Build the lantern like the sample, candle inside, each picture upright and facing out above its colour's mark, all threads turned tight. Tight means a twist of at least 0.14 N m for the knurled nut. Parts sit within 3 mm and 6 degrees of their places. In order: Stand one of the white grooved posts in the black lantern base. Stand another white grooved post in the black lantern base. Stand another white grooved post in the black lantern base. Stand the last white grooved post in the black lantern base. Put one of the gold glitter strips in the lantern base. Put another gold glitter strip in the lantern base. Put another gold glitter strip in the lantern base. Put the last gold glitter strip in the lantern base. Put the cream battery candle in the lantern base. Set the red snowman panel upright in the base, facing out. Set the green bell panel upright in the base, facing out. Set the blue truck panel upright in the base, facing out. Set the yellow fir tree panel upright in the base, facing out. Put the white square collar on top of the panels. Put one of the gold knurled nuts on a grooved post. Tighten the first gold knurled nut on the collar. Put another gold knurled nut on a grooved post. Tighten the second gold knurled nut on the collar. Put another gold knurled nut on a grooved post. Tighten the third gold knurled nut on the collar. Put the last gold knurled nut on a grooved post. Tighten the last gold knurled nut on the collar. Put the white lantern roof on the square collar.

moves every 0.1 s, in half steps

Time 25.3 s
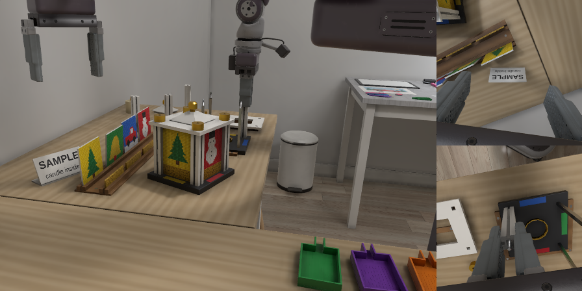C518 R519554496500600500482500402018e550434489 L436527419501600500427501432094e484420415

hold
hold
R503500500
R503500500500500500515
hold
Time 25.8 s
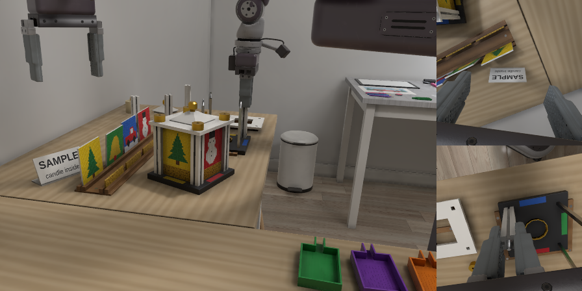C518 R519554496500600500482500402019e549434489 L436527419501600500427501432094e484420415

hold
hold
hold
hold
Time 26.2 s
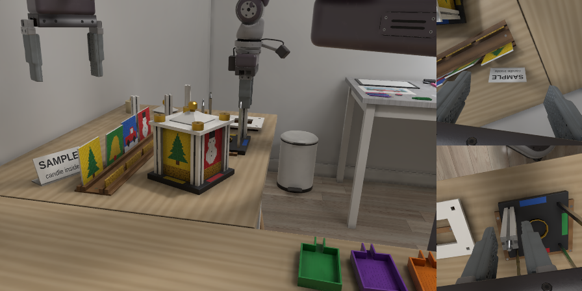C518 R519554496500600501482501402033e549434489 L436527419501600500427501432094e484420415

R503474500
R503448500
R503420500
R504408499
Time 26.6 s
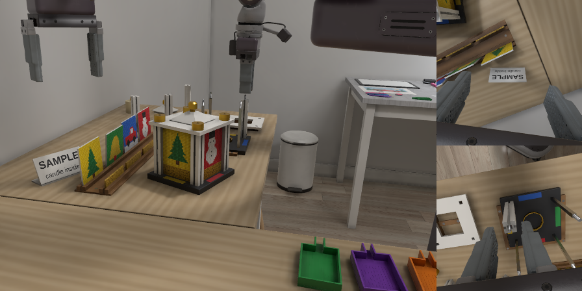C518 R519543496500600501482501402033e553427488 L436527419501600500427501432094e484420415

R504422499
R503448500
R503474500
hold
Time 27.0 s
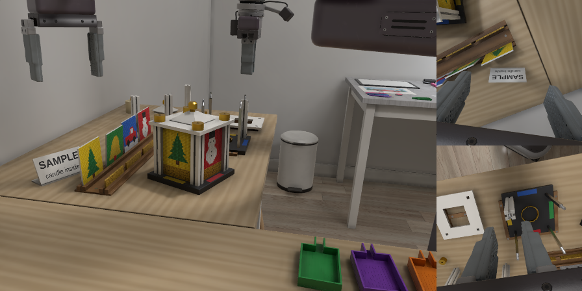C518 R519533496500600501482501402033e558418487 L436527419501600500427501432094e484420415

hold
hold
hold
B501499505
B503498515
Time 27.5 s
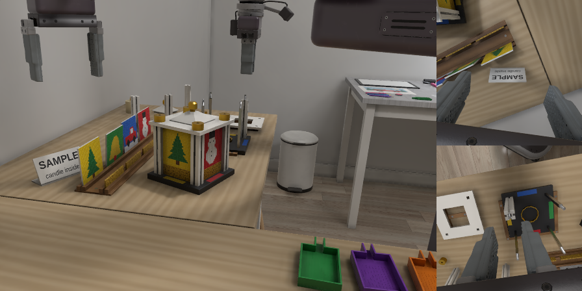C518 R518533496500600501482501402033e557418487 L436527418501600500427501432094e485420415

B506497526
B508496536
B510494546
B512493555
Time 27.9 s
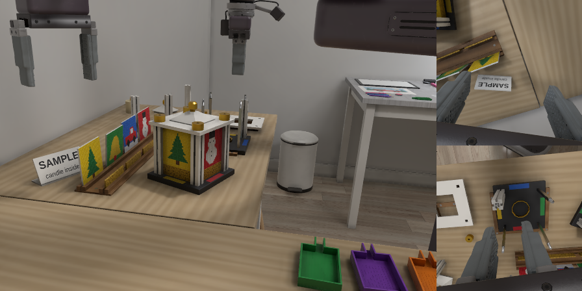C518 R511533491500600501492501400033e551418487 L437527406501600500434501425094e486420407

B514492562
B515491569
B517491575
B518491578
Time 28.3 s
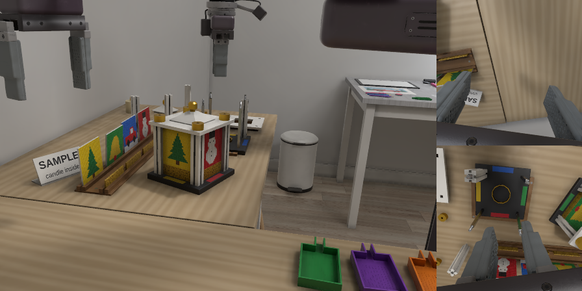C518 R499533480500600501512501401033e539418484 L443527382501600500450501413094e491420393

B518490581
B518490582
B518490582
B518491580
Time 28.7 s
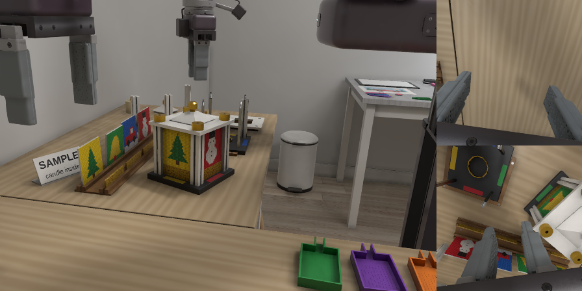C518 R488533464500600501535501406033e526418477 L457527355501600501472501404094e500420377

B517491576
B516491571
B514492566
B513493559
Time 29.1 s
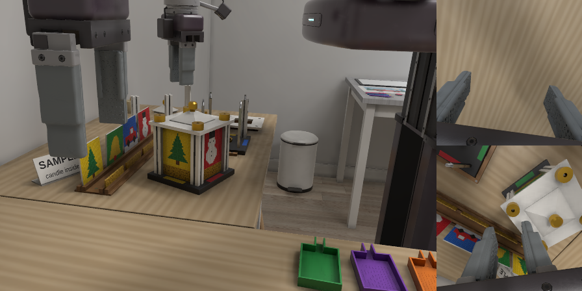C518 R481533448500600501554501416033e515418469 L473527335501600501493501400094e512420366

L504496502 B511494551
B509495541
B507496531
B505497520
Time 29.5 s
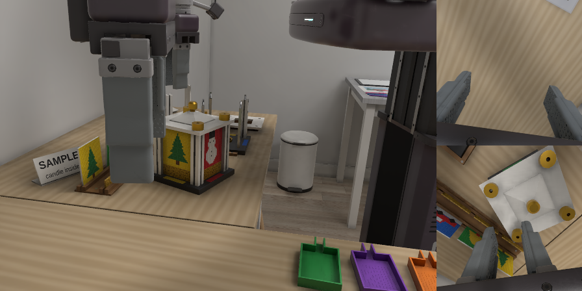C518 R478533438500600501564501423033e510418463 L486527325501600501506501400094e519420360

B502498510
hold
hold
hold
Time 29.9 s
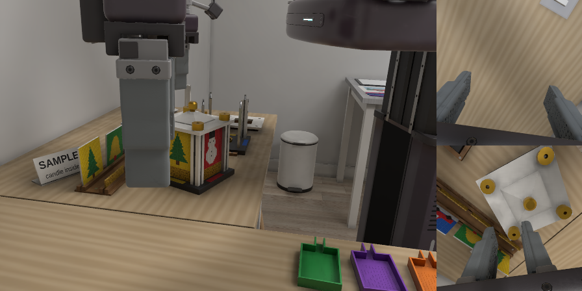C518 R478533437500600501566501425033e509418462 L487527324501600501508501400094e521420360

hold
hold
R500502528500494500506
R499506560500488500500
